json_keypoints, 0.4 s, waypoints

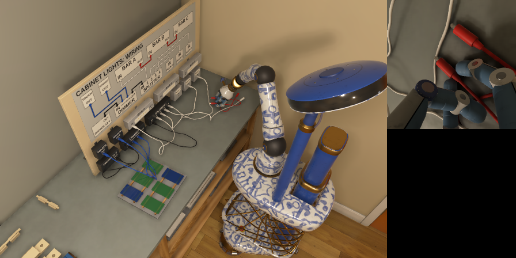R 536 -233 17, 50 29 -82, -71 -40 -58, 24, tips 0 29 102, 14 7 146, -15 7 146. Base. Camera -148 976 1360, 38 -53 -76, -82 -57 0
{"arm": {"points": [476.5, -267.8, 115.2, 552.2, -224.2, 30.0, 520.6, -242.1, 4.3], "thumb": [0.0, 28.6, 102.2], "index": [14.3, 6.7, 146.0], "middle": [-14.8, 6.8, 145.9]}, "base": [0.0, 0.0, 0.000]}

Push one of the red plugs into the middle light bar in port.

{"arm": {"points": [477.1, -267.3, 113.0, 543.9, -228.5, 20.7, 529.6, -236.5, 9.1], "thumb": [0.0, 28.5, 101.7], "index": [-2.2, 1.6, 137.6], "middle": [-0.4, 1.8, 138.7]}}
